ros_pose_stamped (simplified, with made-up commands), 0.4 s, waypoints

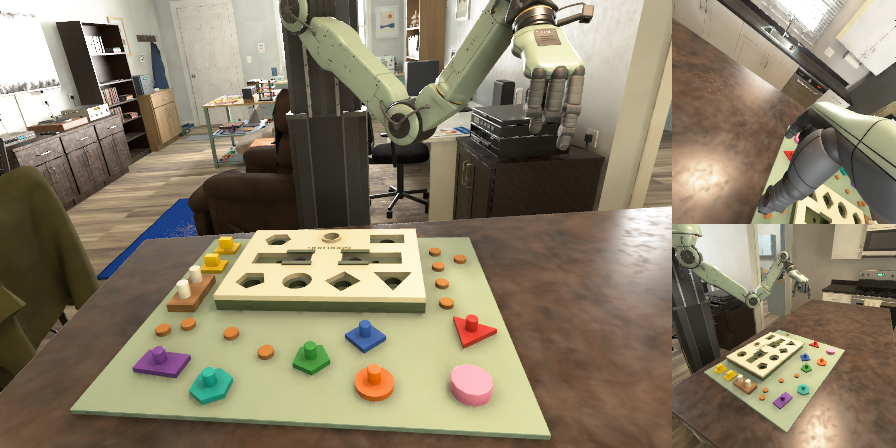R 520 467 271, 1 1 -100, 100 2 1, 72, tips 20 -8 149, 20 114 150, 8 52 90, -13 48 80. Base. Camera 1224 211 426, -90 -14 -41, -12 99 -7
pose: {position: {x: 0.5203, y: 0.4672, z: 0.2709}, orientation: {x: 0.700, y: 0.714, z: 0.007, w: 0.002}}
gripper: {position: 0.0719}
thumb: {thumb_x: 0.0197, thumb_y: -0.0076, thumb_z: 0.1486}
index: {index_x: 0.0197, index_y: 0.1144, index_z: 0.1501}
middle: {middle_x: 0.0079, middle_y: 0.0523, middle_z: 0.0899}
ring: {ring_x: -0.0131, ring_y: 0.0484, ring_z: 0.0799}
base: {forward: 0.0000, left: 0.0000, turn_left: 0.000}

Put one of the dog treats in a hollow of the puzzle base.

pose: {position: {x: 0.5196, y: 0.4681, z: 0.2702}, orientation: {x: 0.699, y: 0.715, z: 0.004, w: 0.002}}
gripper: {position: 0.0478}
thumb: {thumb_x: 0.0197, thumb_y: 0.0099, thumb_z: 0.1485}
index: {index_x: 0.0196, index_y: 0.0977, index_z: 0.1437}
middle: {middle_x: 0.0077, middle_y: 0.0527, middle_z: 0.0901}
ring: {ring_x: -0.0131, ring_y: 0.0483, ring_z: 0.0804}
